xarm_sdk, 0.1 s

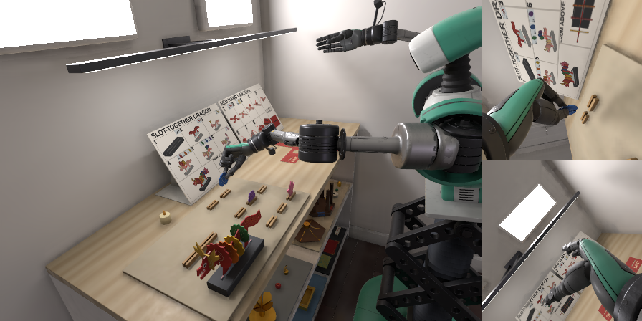R 470 -230 492, 82 56 -14, 56 -83 -3, 96, tips 15 -12 123, 21 106 124, 4 106 125, -13 107 122, -28 104 102. L 697 205 94, 15 75 -65, -99 9 -13, 0, tips 15 -38 125, 17 -52 126, 6 -44 68, -10 -40 59, -21 -39 54. Base. Camera 155 942 580, 49 -76 -43, -86 -50 -10
right.set_servo_cartesian([469.6, -230.2, 491.9, -169.7, -82.0, 24.0])
right.set_gripper_position(850)
right.move_thumb(14.9, -12.0, 123.1)
right.move_index(21.1, 105.6, 124.2)
right.move_middle(3.9, 106.3, 125.3)
right.move_ring(-12.5, 106.7, 121.6)
right.move_little(-28.1, 104.4, 102.2)
left.set_servo_cartesian([697.4, 204.6, 94.2, -168.9, 48.8, -87.1])
left.set_gripper_position(0)
left.move_thumb(15.0, -38.4, 124.7)
left.move_index(16.7, -51.6, 125.7)
left.move_middle(6.3, -43.8, 67.6)
left.move_ring(-9.6, -39.8, 59.4)
left.move_little(-21.1, -39.5, 54.1)
base.move(0.0, 0.0, 0.0)

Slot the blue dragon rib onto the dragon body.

right.set_servo_cartesian([468.8, -229.1, 491.8, -170.0, -81.9, 24.3])
left.set_servo_cartesian([675.7, 227.7, 123.8, -169.0, 48.8, -96.6])
left.move_thumb(16.0, -48.1, 121.8)
left.move_index(17.6, -45.4, 123.1)
left.move_middle(6.3, -43.7, 65.6)
left.move_ring(-9.6, -41.0, 58.3)
left.move_little(-20.9, -40.8, 52.9)
base.move(-0.1, 0.1, 0.0)
